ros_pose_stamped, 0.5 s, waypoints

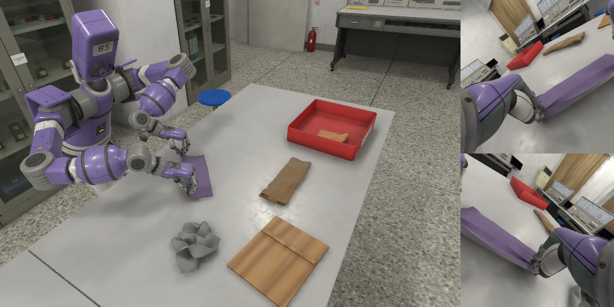R 649 -110 845, 14 14 -98, 69 69 19, 0, tips 15 35 125, 22 48 125, 4 47 125, -13 47 122. L 497 42 846, 14 14 -98, -70 -69 -20, 0, tips 14 -37 125, 21 -50 126, 4 -49 125, -12 -47 121. Base. Camera 1199 -678 1543, -44 68 -59, 85 52 -4
right_pose: {position: {x: 0.6490, y: -0.1102, z: 0.8454}, orientation: {x: 0.381, y: 0.920, z: 0.089, w: 0.038}}
right_gripper: {position: 0.0000}
right_thumb: {thumb_x: 0.0151, thumb_y: 0.0354, thumb_z: 0.1250}
right_index: {index_x: 0.0215, index_y: 0.0485, index_z: 0.1251}
right_middle: {middle_x: 0.0045, middle_y: 0.0472, middle_z: 0.1252}
right_ring: {ring_x: -0.0126, ring_y: 0.0469, ring_z: 0.1217}
left_pose: {position: {x: 0.4970, y: 0.0416, z: 0.8457}, orientation: {x: -0.918, y: 0.384, z: -0.038, w: 0.091}}
left_gripper: {position: 0.0000}
left_thumb: {thumb_x: 0.0140, thumb_y: -0.0366, thumb_z: 0.1249}
left_index: {index_x: 0.0209, index_y: -0.0500, index_z: 0.1255}
left_middle: {middle_x: 0.0035, middle_y: -0.0489, middle_z: 0.1249}
left_ring: {ring_x: -0.0124, ring_y: -0.0469, ring_z: 0.1212}
base: {forward: 0.0000, left: 0.0000, turn_left: 0.000}

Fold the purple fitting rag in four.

right_pose: {position: {x: 0.6305, y: -0.1283, z: 0.8276}, orientation: {x: 0.381, y: 0.917, z: 0.110, w: 0.043}}
right_thumb: {thumb_x: 0.0184, thumb_y: 0.0641, thumb_z: 0.1132}
right_index: {index_x: 0.0189, index_y: 0.0318, index_z: 0.1177}
right_middle: {middle_x: 0.0050, middle_y: 0.0402, middle_z: 0.1214}
right_ring: {ring_x: -0.0126, ring_y: 0.0471, ring_z: 0.1216}
left_pose: {position: {x: 0.4790, y: 0.0229, z: 0.8274}, orientation: {x: -0.916, y: 0.383, z: -0.044, w: 0.110}}
left_gripper: {position: 0.0005}
left_thumb: {thumb_x: 0.0185, thumb_y: -0.0653, thumb_z: 0.1123}
left_index: {index_x: 0.0193, index_y: -0.0318, index_z: 0.1167}
left_middle: {middle_x: 0.0049, middle_y: -0.0423, middle_z: 0.1206}
left_ring: {ring_x: -0.0124, ring_y: -0.0471, ring_z: 0.1216}
base: {forward: -0.0003, left: -0.0004, turn_left: 0.000}
